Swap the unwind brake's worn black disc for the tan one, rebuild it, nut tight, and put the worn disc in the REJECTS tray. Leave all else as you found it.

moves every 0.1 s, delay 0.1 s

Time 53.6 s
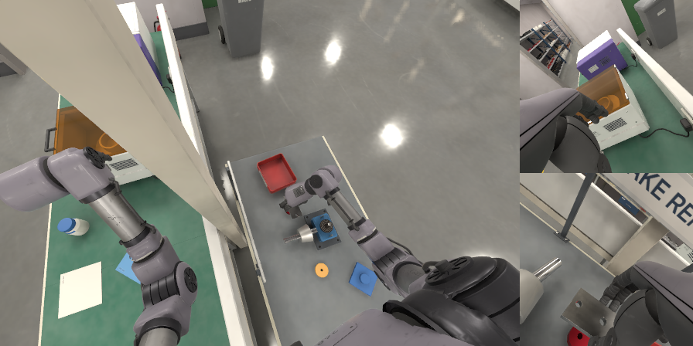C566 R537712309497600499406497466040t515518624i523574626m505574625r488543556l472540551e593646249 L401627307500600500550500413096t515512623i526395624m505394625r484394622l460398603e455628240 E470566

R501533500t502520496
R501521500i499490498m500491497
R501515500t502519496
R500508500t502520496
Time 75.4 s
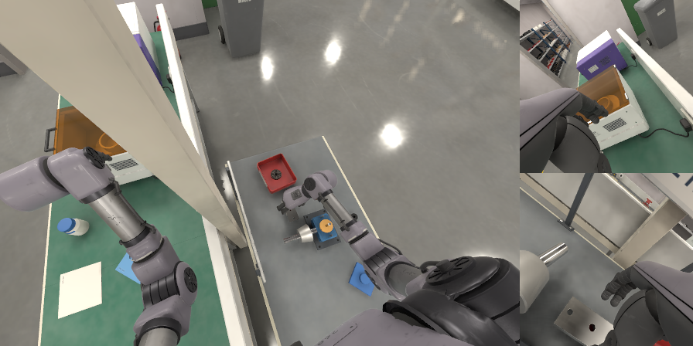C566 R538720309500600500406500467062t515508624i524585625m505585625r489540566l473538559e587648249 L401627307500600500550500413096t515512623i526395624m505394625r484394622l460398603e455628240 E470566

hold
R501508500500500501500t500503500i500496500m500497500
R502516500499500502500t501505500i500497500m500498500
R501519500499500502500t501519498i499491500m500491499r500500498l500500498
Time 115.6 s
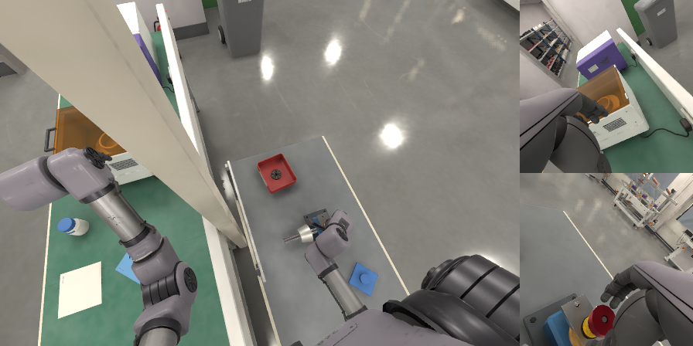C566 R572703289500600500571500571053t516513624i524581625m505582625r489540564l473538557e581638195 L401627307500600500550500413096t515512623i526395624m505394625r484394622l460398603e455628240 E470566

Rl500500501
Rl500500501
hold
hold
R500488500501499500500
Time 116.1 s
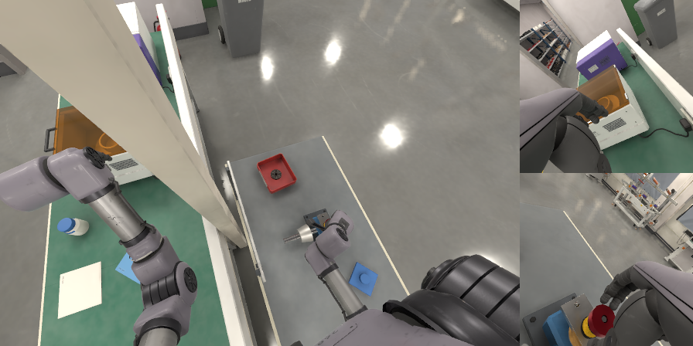C566 R572703289500600500571500571047t516516624i523578625m505578625r489540566l473537559e581638195 L401627307500600500550500413096t515512623i526395624m505394625r484394622l460398603e455628240 E470566

R500476500502497499500
R500474499506493497500
R501479497510489496500
R505483494513487495500
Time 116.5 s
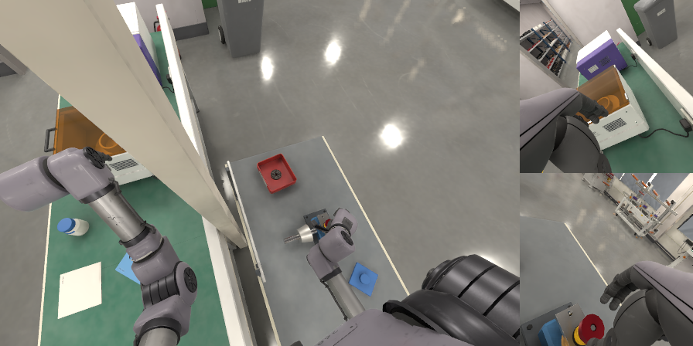C566 R572694289503600506565493576047t516516624i523578625m505578625r489540566l473537559e580635192 L401627307500600500550500413096t515512623i526395624m505394625r484394622l460398603e455628240 E470566

R509485493514487495500
R513488491514487495500
R516490490513486495500
R519491489513485495500
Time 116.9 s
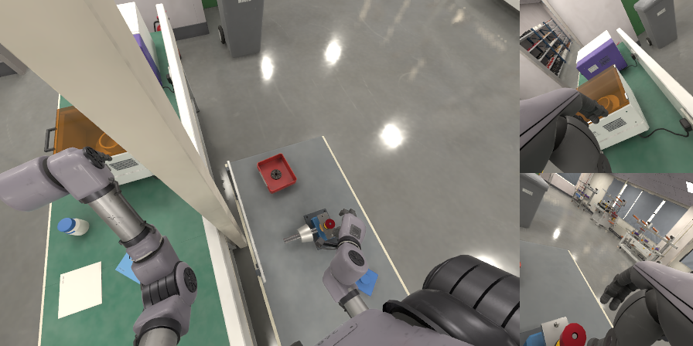C566 R577688287507596527548473583047t516516624i523578625m505578625r489540566l473537559e589626182 L401627307500600500550500413096t515512623i526395624m505394625r484394622l460398603e455628240 E470566

R519492489513486496500
R517492489513487496500
R515493491512488496500
R509496495507492498500
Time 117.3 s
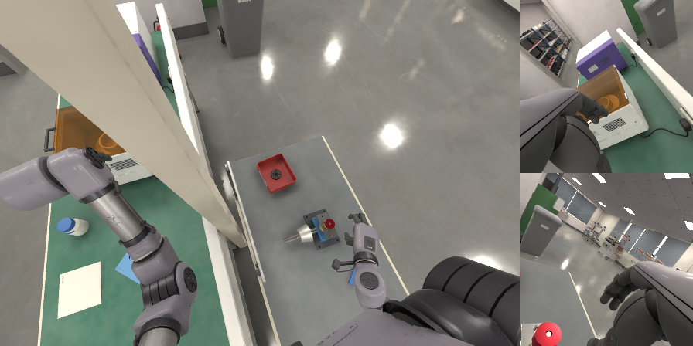C566 R584684282507589545529455584047t516516624i523578625m505578625r489540566l473537559e611612183 L401627307500600500550500413096t515512623i526395624m505394625r484394622l460398603e455628240 E470566

hold
R499500500
hold
hold
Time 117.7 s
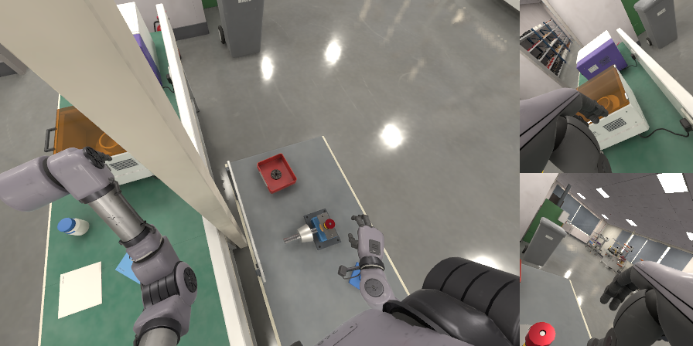C566 R586683282505587549524451584047t516516624i523578625m505578625r489540566l473537559e619608186 L401627307500600500550500413096t515512623i526395624m505394625r484394622l460398603e455628240 E470566

hold
hold
hold
hold
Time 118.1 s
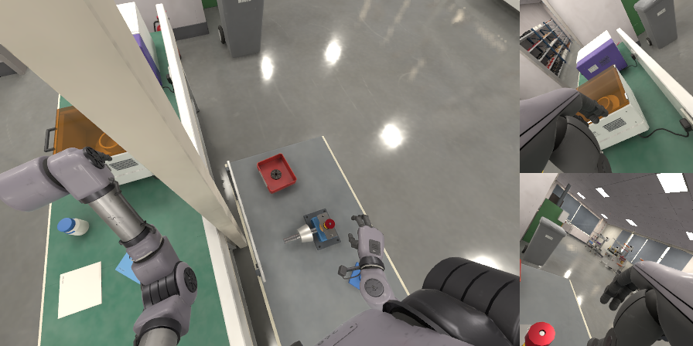C566 R586683282505587549524451584047t516516624i523578625m505578625r489540566l473537559e619608186 L401627307500600500550500413096t515512623i526395624m505394625r484394622l460398603e455628240 E470566

hold
hold
hold
hold
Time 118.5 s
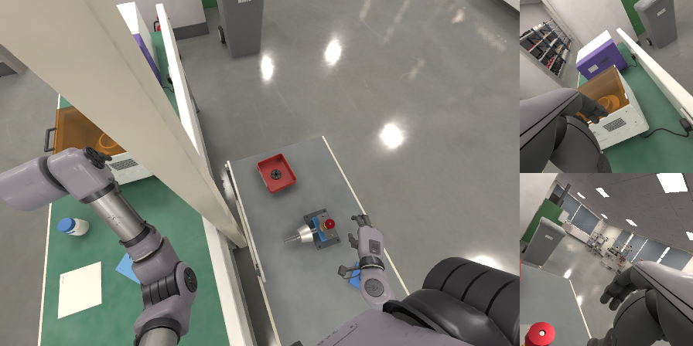C566 R586683282505587549524451584047t516516624i523578625m505578625r489540566l473537559e619608186 L401627307500600500550500413096t515512623i526395624m505394625r484394622l460398603e455628240 E470566

done
